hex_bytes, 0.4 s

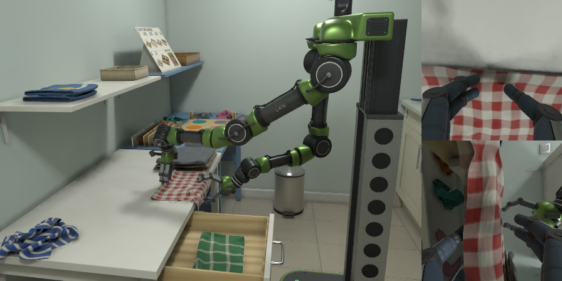R -58 658 1515, -99 6 -9, -6 -100 -1, 68, tips 0 -43 145, 12 42 147, -12 42 147. L -214 618 1545, -10 99 2, 22 0 97, 36, tips 0 27 146, 12 -26 147, -12 -26 147. Base. Camera 1451, -1 28 96, 100 3 0

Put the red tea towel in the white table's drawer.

84189D70880080080096A8008458018007A48008007B88007FA7EB83A800800800B5C800800800800800800800800800800800800
